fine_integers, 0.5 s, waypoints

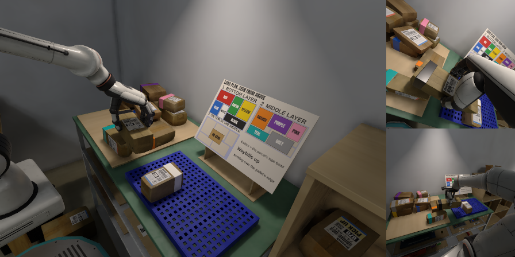R 485 -95 194, -1 0 -100, 97 -26 -1, 70, tips 22 21 177, 30 112 178, 6 113 178, -18 113 173, -39 112 155. Base. Camera 67 -735 625, 68 53 -51, 65 -76 8
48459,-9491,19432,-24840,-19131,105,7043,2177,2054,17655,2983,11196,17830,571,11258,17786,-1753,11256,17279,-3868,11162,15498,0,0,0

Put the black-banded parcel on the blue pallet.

43515,-28407,20061,-24573,-19574,299,5529,2032,4076,17360,2907,10103,17724,537,10653,17688,-1795,10953,17217,-3826,11041,15506,-25,-17,0
